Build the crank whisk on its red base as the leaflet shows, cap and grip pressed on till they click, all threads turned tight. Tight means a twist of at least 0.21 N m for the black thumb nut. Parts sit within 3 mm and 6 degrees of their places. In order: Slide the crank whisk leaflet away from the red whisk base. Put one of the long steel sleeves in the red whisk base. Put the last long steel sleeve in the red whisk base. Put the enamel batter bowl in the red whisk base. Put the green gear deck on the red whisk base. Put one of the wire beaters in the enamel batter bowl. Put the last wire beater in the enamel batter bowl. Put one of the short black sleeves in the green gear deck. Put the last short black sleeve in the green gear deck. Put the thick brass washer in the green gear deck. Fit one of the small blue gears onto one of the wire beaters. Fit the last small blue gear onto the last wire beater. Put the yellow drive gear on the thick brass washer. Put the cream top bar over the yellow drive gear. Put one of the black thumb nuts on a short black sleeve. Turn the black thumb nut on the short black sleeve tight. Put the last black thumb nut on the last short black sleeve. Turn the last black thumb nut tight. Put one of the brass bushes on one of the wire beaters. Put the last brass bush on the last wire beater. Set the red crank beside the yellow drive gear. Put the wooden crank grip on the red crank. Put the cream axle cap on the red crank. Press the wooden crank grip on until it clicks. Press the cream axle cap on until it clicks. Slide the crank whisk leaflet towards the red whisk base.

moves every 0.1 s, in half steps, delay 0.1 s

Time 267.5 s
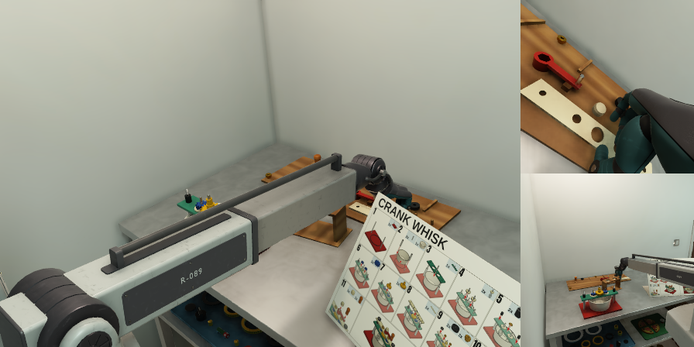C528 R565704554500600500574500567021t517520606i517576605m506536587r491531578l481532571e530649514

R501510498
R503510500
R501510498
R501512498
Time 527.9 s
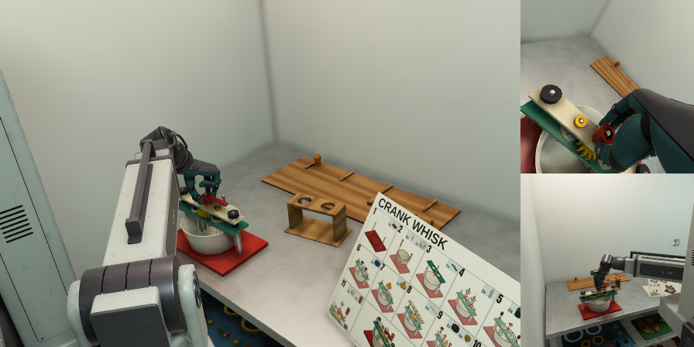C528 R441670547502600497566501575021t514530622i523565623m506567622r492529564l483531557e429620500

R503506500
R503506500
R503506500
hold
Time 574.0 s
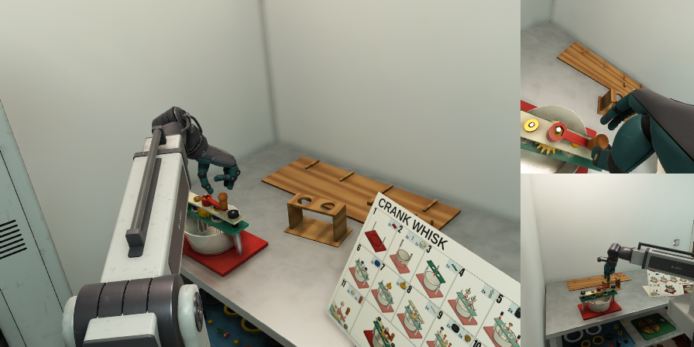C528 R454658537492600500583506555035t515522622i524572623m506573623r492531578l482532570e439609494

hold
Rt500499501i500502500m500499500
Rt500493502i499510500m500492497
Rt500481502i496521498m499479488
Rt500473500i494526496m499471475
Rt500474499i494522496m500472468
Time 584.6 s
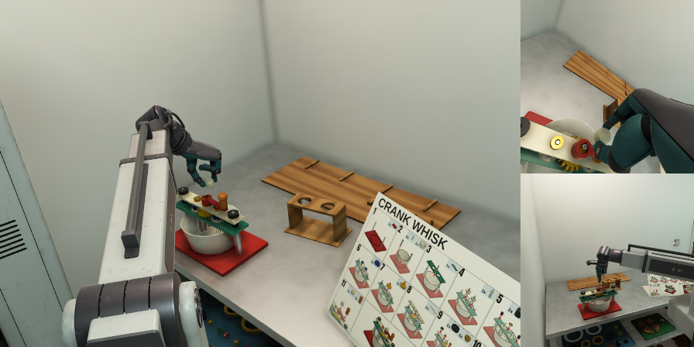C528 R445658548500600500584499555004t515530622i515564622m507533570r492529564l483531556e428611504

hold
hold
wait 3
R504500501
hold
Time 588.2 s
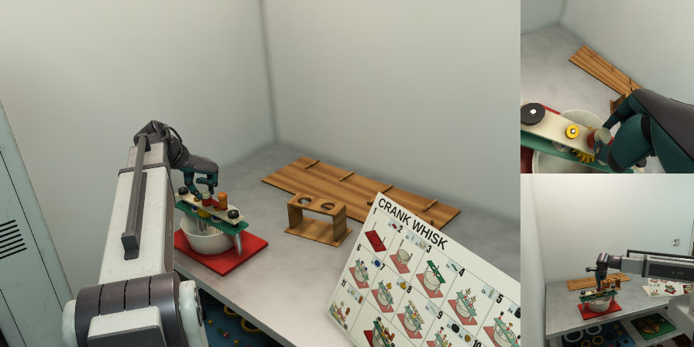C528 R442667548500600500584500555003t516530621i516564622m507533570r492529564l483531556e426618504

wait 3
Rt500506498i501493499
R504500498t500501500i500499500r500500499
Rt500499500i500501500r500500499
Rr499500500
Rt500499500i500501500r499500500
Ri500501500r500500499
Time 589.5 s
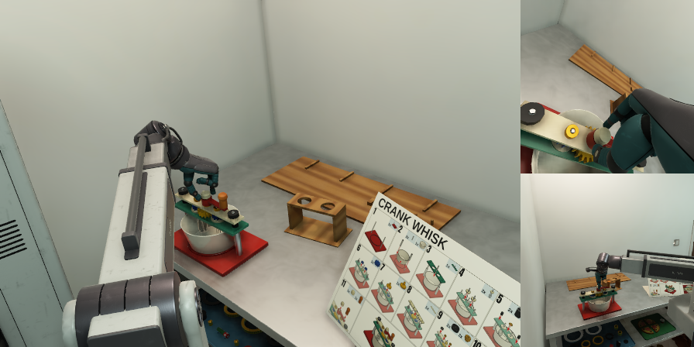C528 R442667547500600500584500555011t516525622i516569623m507533570r492529564l483531556e426618504

Rt499498500m499502512r499501509l500500507
Ri499502500m500501506l500501510
R503494500m500501503l500500505
R503482500m500501503r500501503
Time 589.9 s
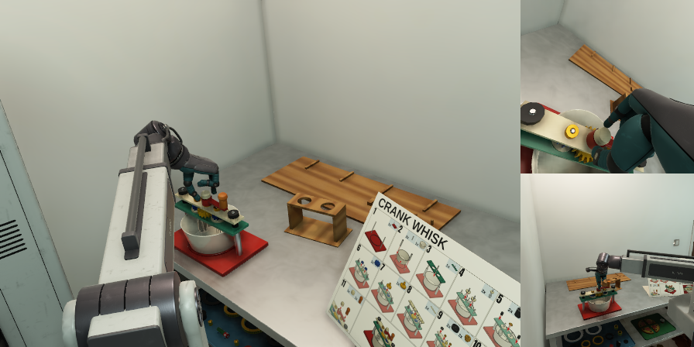C528 R442667547500600500584500555015t515523622i515571623m507534579r492530573l482531565e426618504

R503474500i500501500r500501503l500501502
R503470500
R503476500m500501503r500501503l500501505
R503488500m500501503
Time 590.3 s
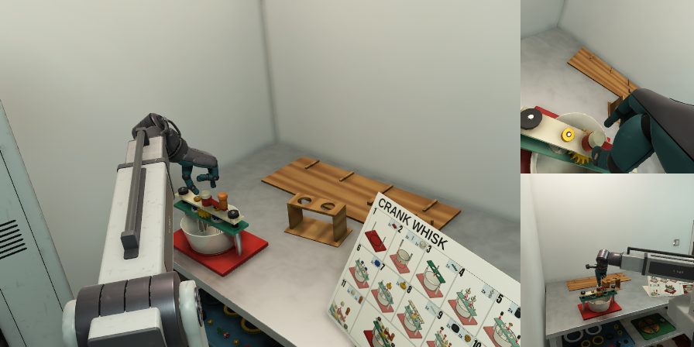C528 R442662548500600500584500555016t515523622i515573623m507535582r491531576l482532567e426614504

hold
Rm499501503
hold
Rt503501501i500503500m500501502
Rt524512500i500517499m499509515r499501505l500501502
Rt546532489i503543490m497543535r497519528l498504512
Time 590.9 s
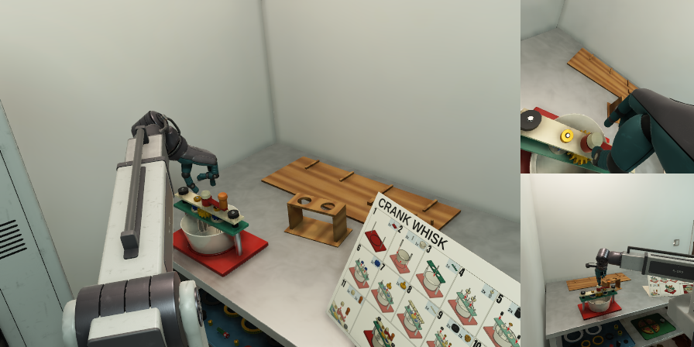C528 R442661548500600500584500555017t515523622i515573623m506536586r492531578l482532570e426613504

Rt549552473i508557476m496582530r491566539l488532531
Rt528562459i507549473m499602497r492600515l479568524
Rt499555459i509528478r494587493l478576504
Rt485536474l484559483
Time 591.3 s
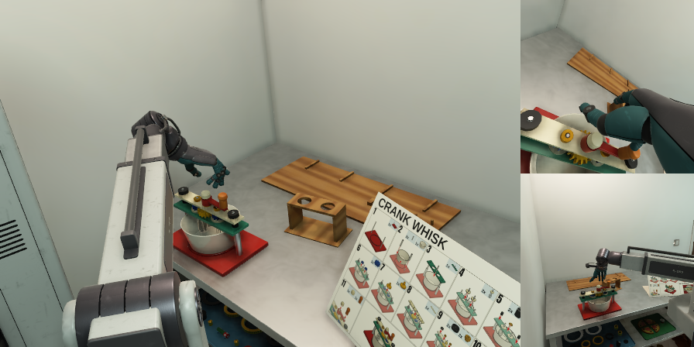C528 R442661548500600500584500555036t570569600i521628605m502610622r484587619l473559600e426613504

Rt495512489i503499501m501505496l495521489
Rt496497503i495479517m500486511r500502498l499505495
Rt493480512i491449528m499440522r501469517l502486510
Rt481467513i493426522m501410504r505421511l509453514
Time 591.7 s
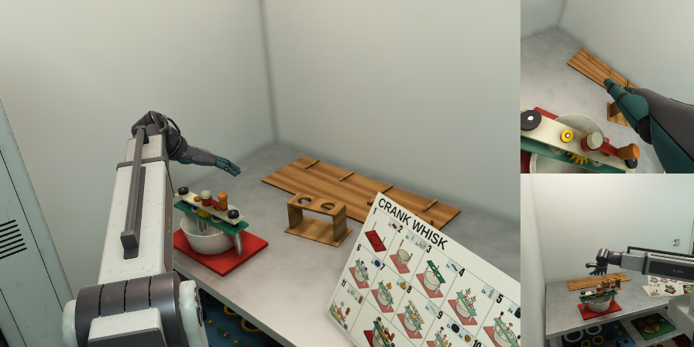C528 R442661548500600500584500555022t561601576i525634600m504642605r482635599l458613588e426613504

Rt471456503i496435509m502411480r508407487l517431499
Rt472461494m502446468r507428468l519435479
Rt480473495i500484497m501476474l509460474
Rt489487495l505484481
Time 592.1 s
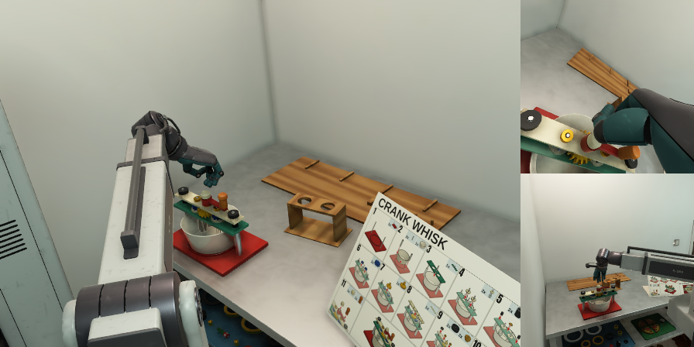C528 R442661548500600500584500555000t533560585i517558621m505545601r489543598l473549594e426613504

Rt495495498i500499500m501496494r501496492l504496492
R506498499500496500500t497497498i501496499r501497493l502498494
R508498499503490500500i500497499
R511496499504482498500i501496499l502499497
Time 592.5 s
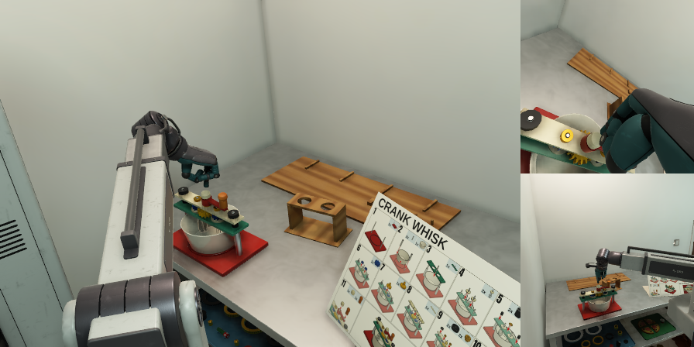C528 R442661548500600500583500556000t522546581i517553620m506537588r491532581l479533574e426613504

R517494498503472497500m500500499r500500499
R521494499504466495500
R523494498505464497500
R523492498505462497500
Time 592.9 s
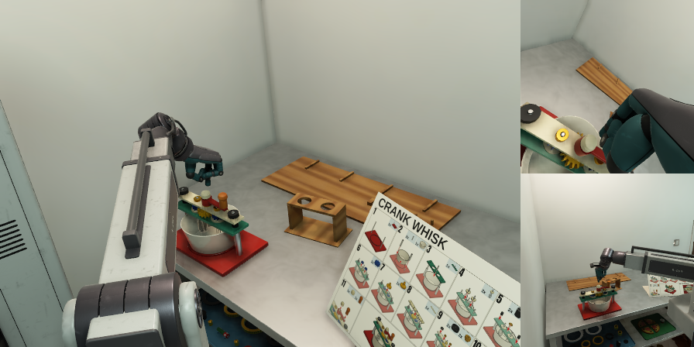C528 R445660548502600503571497570000t522545580i518550619m506537587r491531578l481532571e431613499

R523492498505462497500
R523494498505462497500
R524494499505462497500
R523492498505462497500
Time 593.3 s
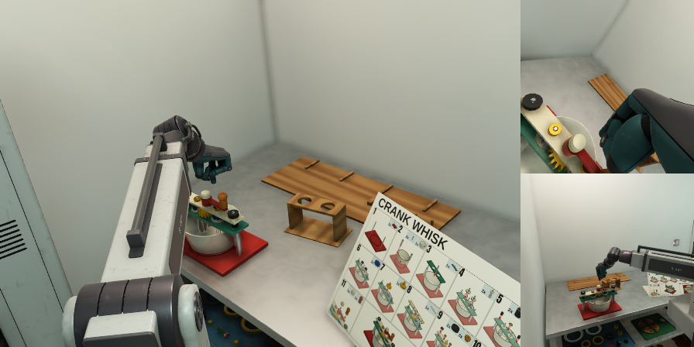C528 R450659548504600507549492587000t522545580i518550619m506537587r491531578l481532571e439614493

R521492497505464497500
R521494494505464497500
R518494491504462498500
R515494489504462498500
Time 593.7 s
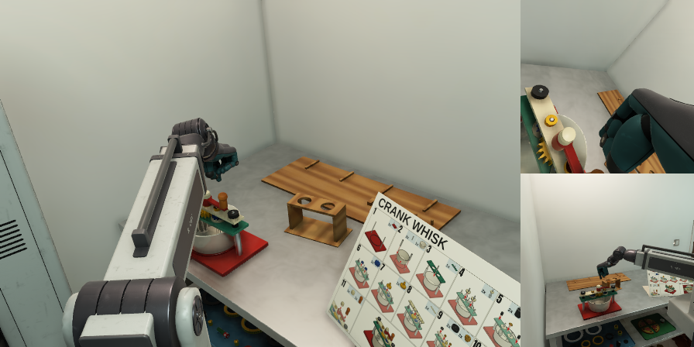C528 R454658547504599512523488597000t522545580i518550619m506537587r491531578l481532571e448614488

R510494485506462499500
R508494481507462501500
R507494479507462501500
R507494479506462502500
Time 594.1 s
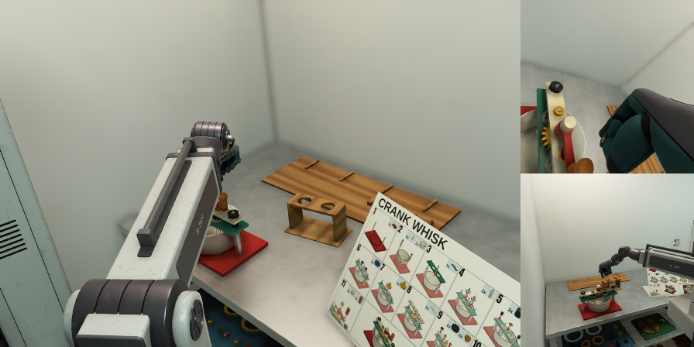C528 R455656544501599516495484599000t522545580i518550619m506537587r491531578l481532571e457614484

R505494478504462501500
R505492478506462499500
R505494478507462501500
R508494478506462502500
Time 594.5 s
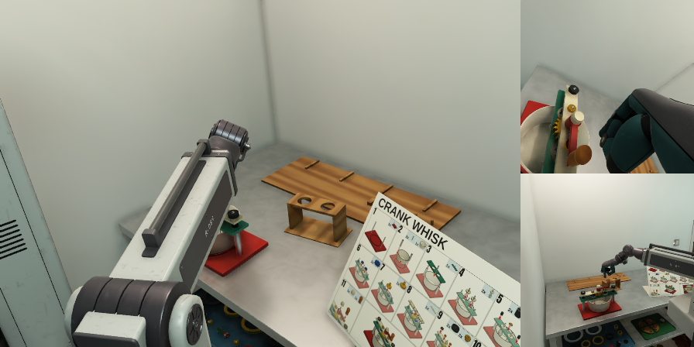C528 R456655540496598520468479592000t522545580i518550619m506537587r491531578l481532571e465614481

R508494478504462501500
R507498482504464501500
R506508487504468501500
R505514491503474503500
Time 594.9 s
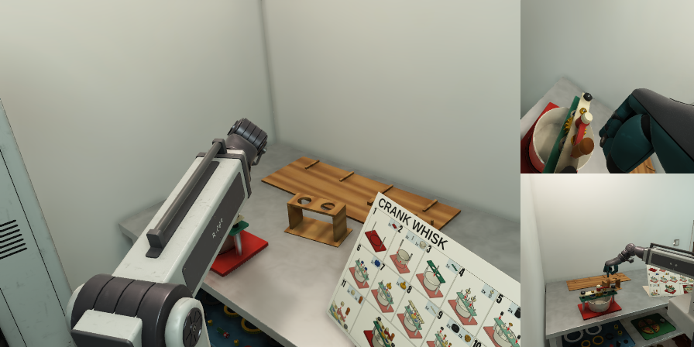C528 R456654536489597523444475579000t522545580i518550619m506537587r491531578l481532571e473614481

R504516495502482501500
R503514500502490501500
hold
hold
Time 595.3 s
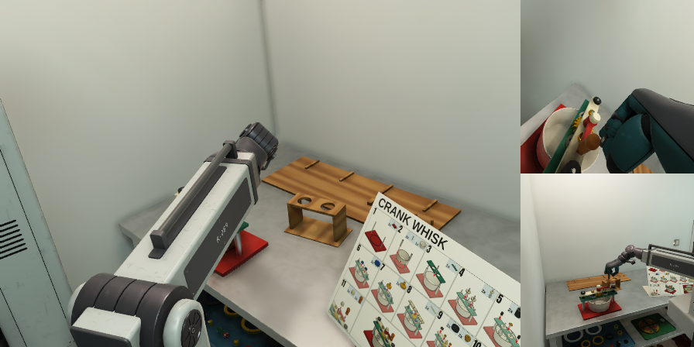C528 R456657535485596523434473570000t522545580i518550619m506537587r491531578l481532571e477618483

hold
R504508501
R506514502
R504514501
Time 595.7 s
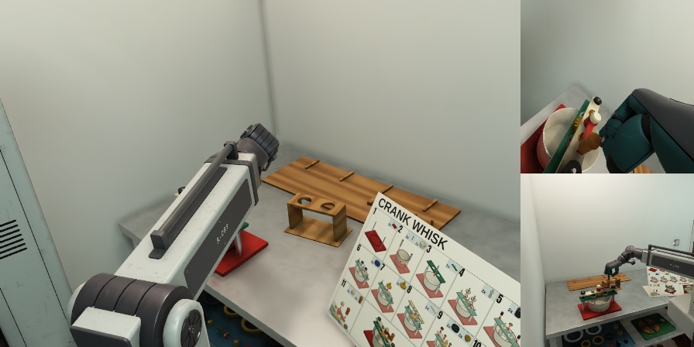C528 R456658535485596523433473570000t522545580i518550619m506537587r491531578l481532571e477618483

R503510500
R503508500
R503508500
R503510500
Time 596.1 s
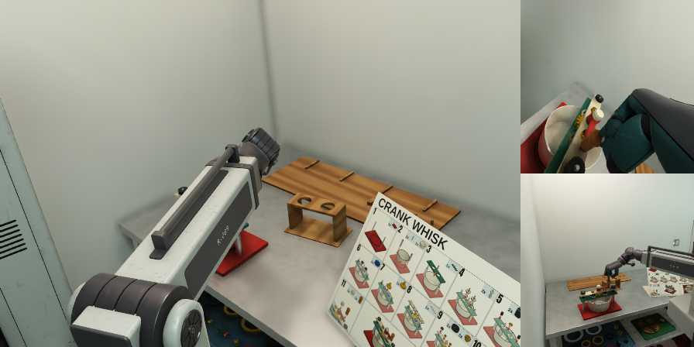C528 R456660535485596523433473570000t522545580i518550619m506537587r491531578l481532571e477620483

R503512500i499500500
hold
hold
hold
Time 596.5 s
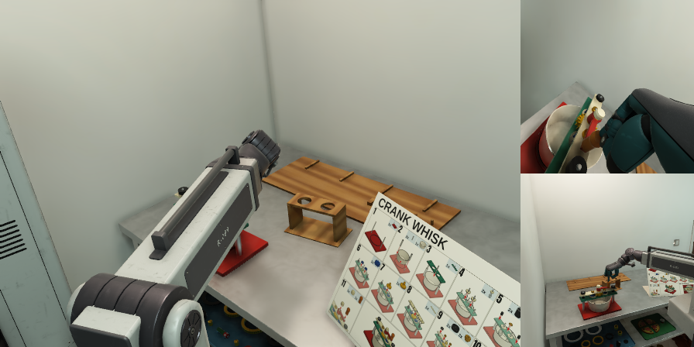C528 R456661535485596523434473570000t522545580i518550619m506537587r491531578l481532571e477621483

hold
R504506501
R504504501
hold
R503504500
R501504498
hold
R501502498i500499500
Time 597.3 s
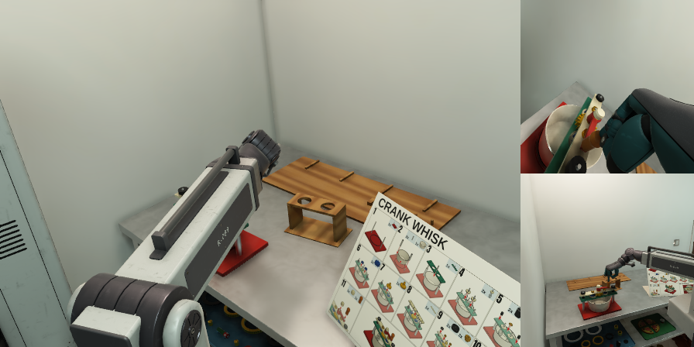C528 R456661535485596523434473570000t522545580i518550619m506537587r491531578l481532571e477621483

R501496498
R500490500
R496484505
R489480514
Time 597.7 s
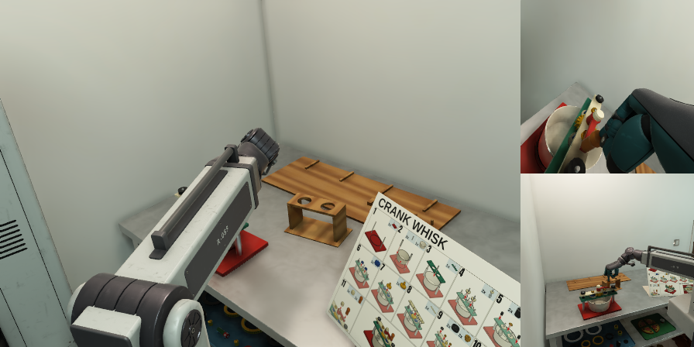C528 R456660535485596523434473570000t522545580i518550619m506537587r491531578l481532571e477620483

R476480527
R465482536
R469486534
R478490523
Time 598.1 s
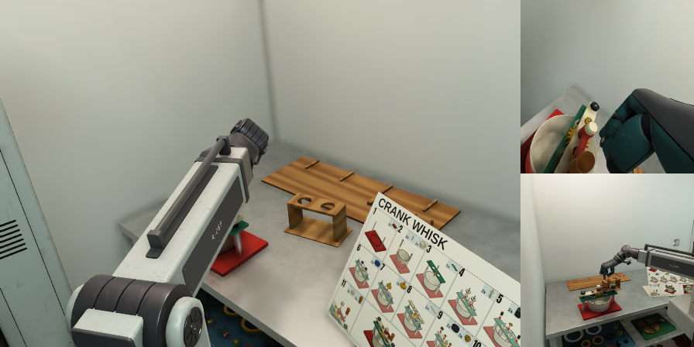C528 R450656541485596523433473570000t522545580i518550619m506537587r491531578l481532571e473617488

hold
R499498502
hold
hold
R496506507
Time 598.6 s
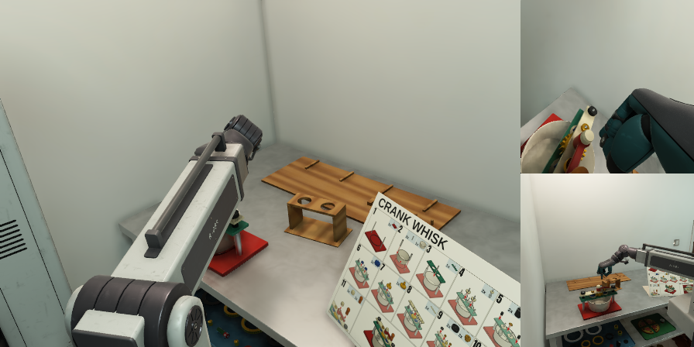C528 R447655543485596523433473570000t522545580i518550619m506537587r491531578l481532571e470616491

R490514515
R489522517
R489526514
R494524508
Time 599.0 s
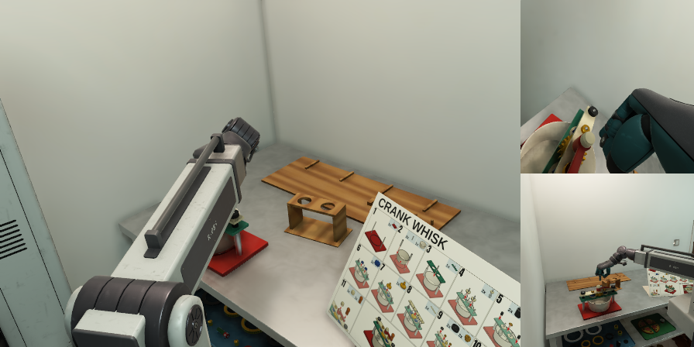C528 R445658546485596523433473570000t522545580i518550619m506537587r491531578l481532571e469618493

R500518503
R503508500
hold
hold
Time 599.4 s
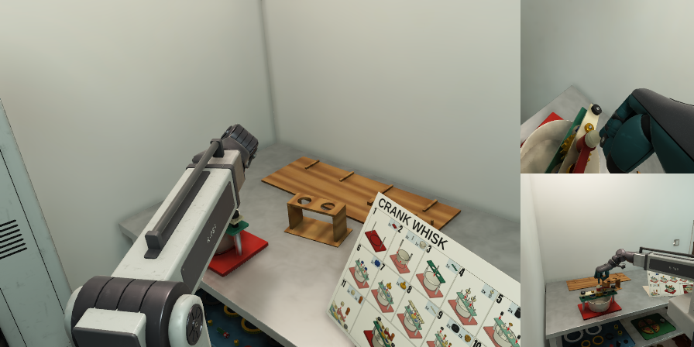C528 R444662547485596523433473570000t522545580i518550619m506537587r491531578l481532571e468621494

R501506498
R501512498
R503514497
R504512498
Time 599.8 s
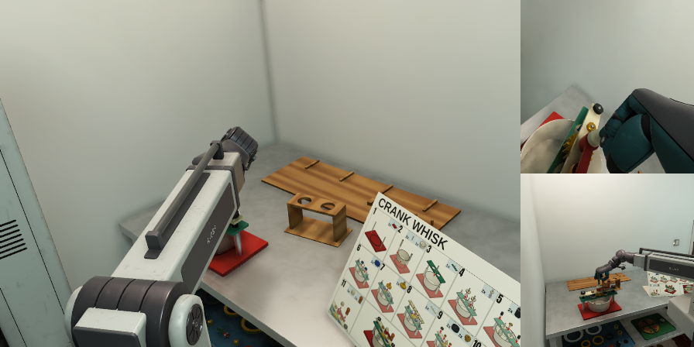C528 R444664547485596523433473570000t522545580i518550619m506537587r491531578l481532571e467622494

R503512500
R503514500
R504518501
R504522501
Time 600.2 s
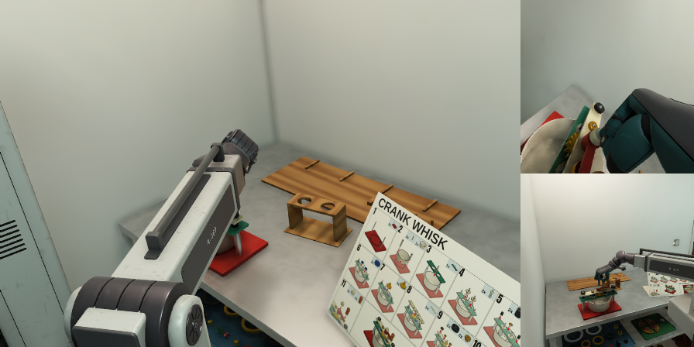C528 R444665547485596523434472570000t522545580i518550619m506537587r491531578l481532571e468624494

R503522503498500499500
hold
R502522501
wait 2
R502518501497500497500
R502512501
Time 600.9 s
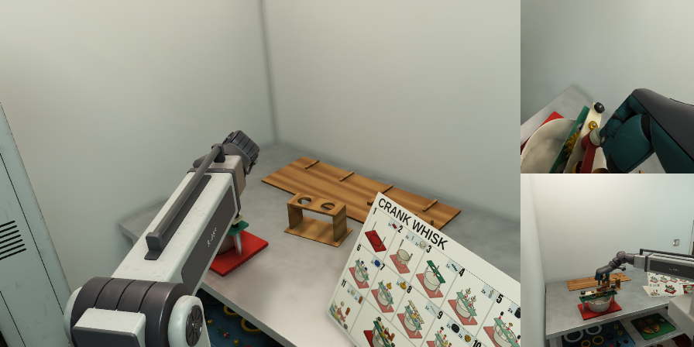C528 R444665547484596524434472570000t522545580i518550619m506537587r491531578l481532571e468624494

R502508501
R502502501
R502496501
R503486500
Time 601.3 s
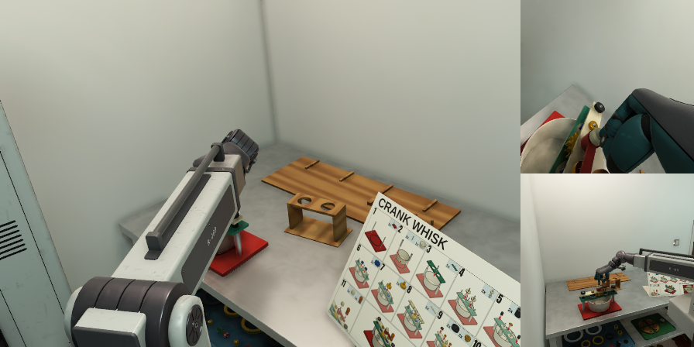C528 R444665547485596523434473570000t522545580i518550619m506537587r491531578l481532571e468624494

R504470498
R505454497
R513440487
R526434475
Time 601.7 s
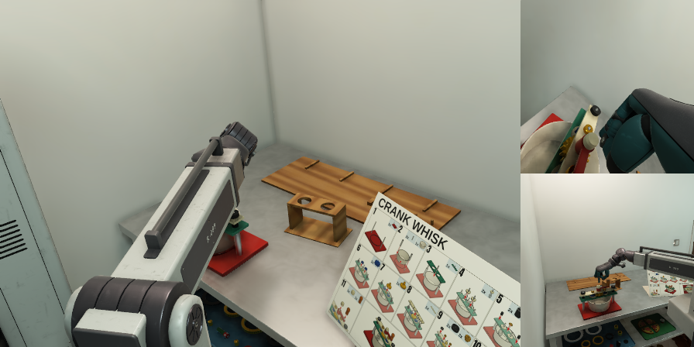C528 R444659547485596522434474570000t522545580i518549619m506537587r491531578l481532571e468619494

R543448460
R553468451
R547482456
R534488468
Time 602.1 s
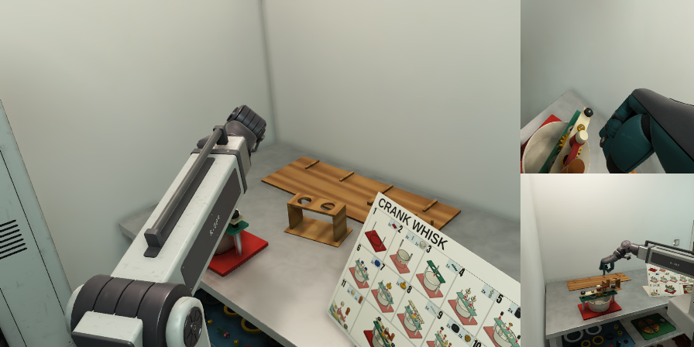C528 R452648539485596523434473570000t522545580i518549619m506537587r491531578l481532571e474610487

R520494485
hold
R503500500
hold
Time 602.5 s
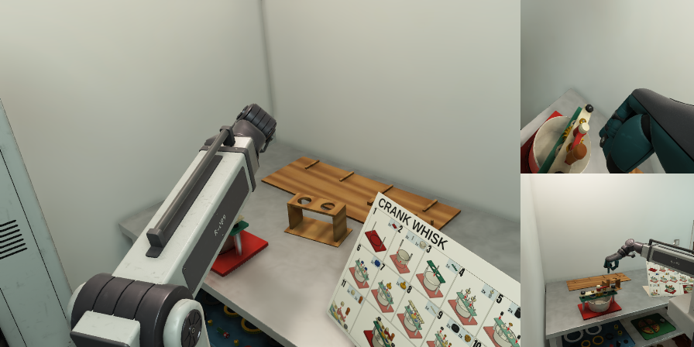C528 R456646535485596523434473570000t522545580i518549619m506537587r491531578l481532571e477609483

R503502500
R509512505
R514522511
R518536520
R521546525
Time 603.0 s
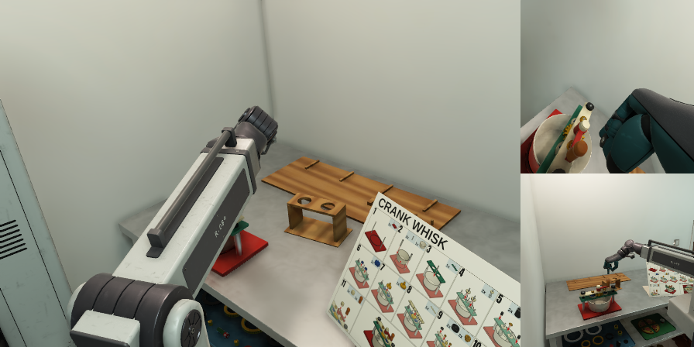C528 R457649536485596522434474570000t522545580i518549619m506537587r491531578l481532571e478611485

R519550518
R512546510
R507536504
R503524500
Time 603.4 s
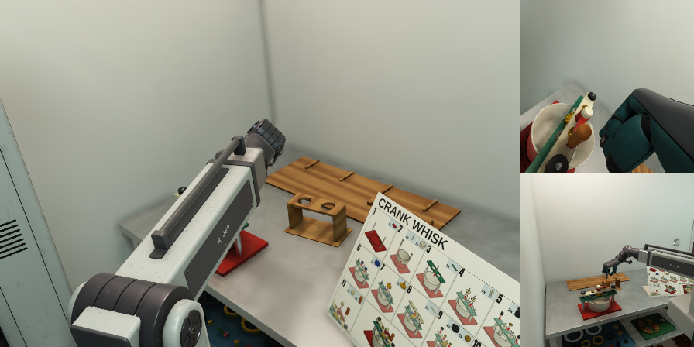C528 R460659540485596522434473570000t522545580i518549619m506537587r491531578l481532571e480619488

R500510497
R498502496
R499500494
R499500494
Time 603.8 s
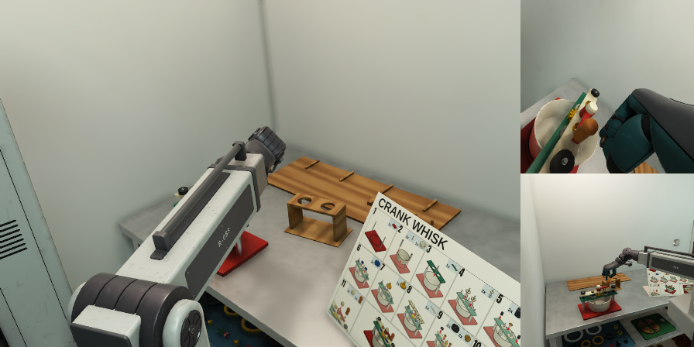C528 R459662540485596522434474570000t522545580i518549619m506537587r491531578l481532571e480622488

R499500494
R498500496
hold
hold
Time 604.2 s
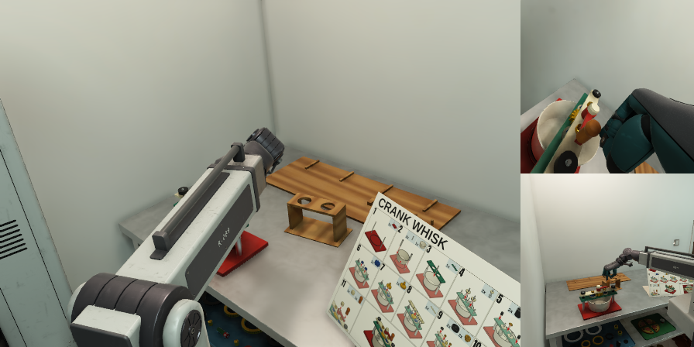C528 R459662539485596522434474570000t522545580i518549619m506537587r491531578l481532571e479622487

hold
R507490504
R512478507502500501500
R509458502
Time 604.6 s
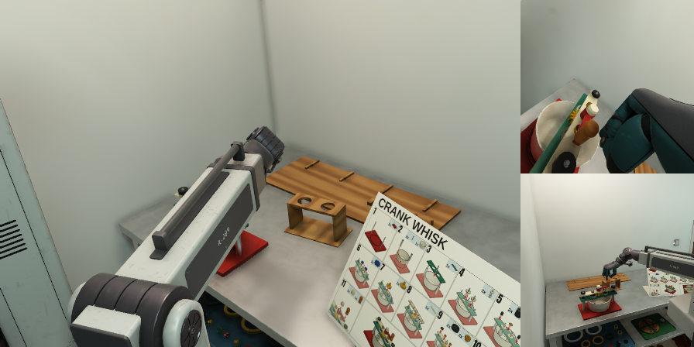C528 R459661540485596522434473570000t522545580i518549619m506537587r491531578l481532571e479621488

R499442492
R490442481
R483454476
R485468480
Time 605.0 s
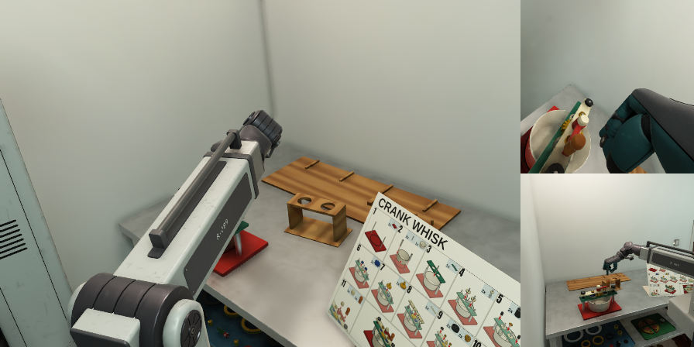C528 R458650538485596523434473570000t522545580i518549619m506537587r491531578l481532571e479613486

R492480488500500500500
R498490493
hold
hold
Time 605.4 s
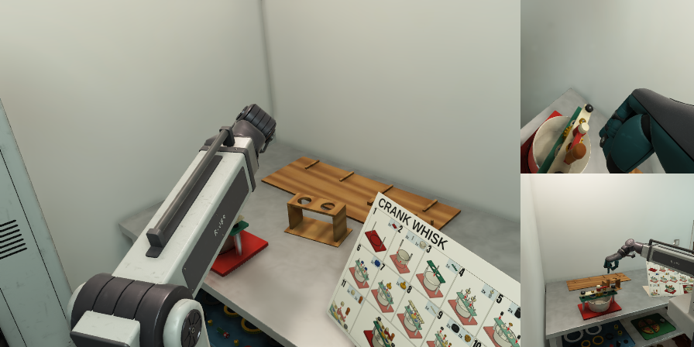C528 R456646535485596523434473570000t522545580i518549619m506537587r491531578l481532571e477609483

hold
R511518509
R517536517
R522554523
R521564522
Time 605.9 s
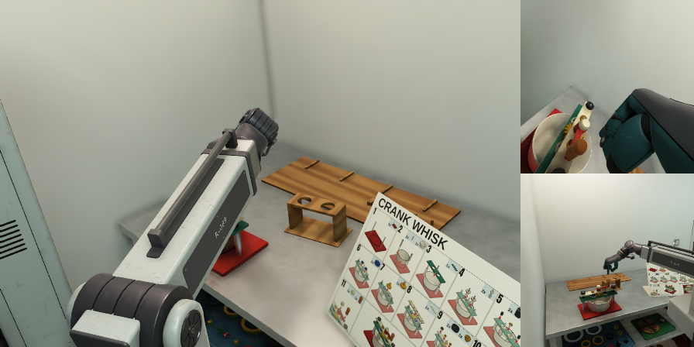C528 R457650537485596523434473570000t522545580i518549619m506537587r491531578l481532571e478612485

R514554514
R507536504
R503518497
R499506494
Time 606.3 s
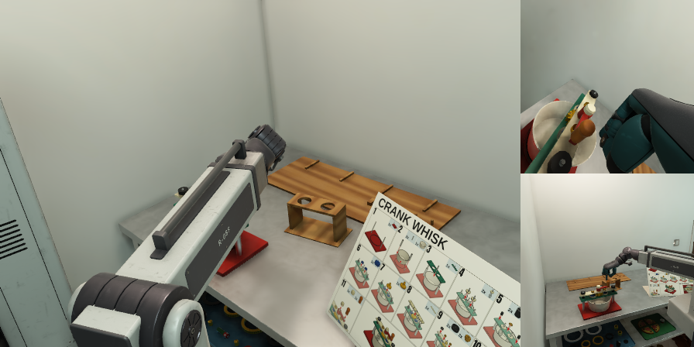C528 R460661540485596523434473570000t522545580i518549619m506537587r491531578l481532571e480621488

R498500496
R498498496
R498498496
hold
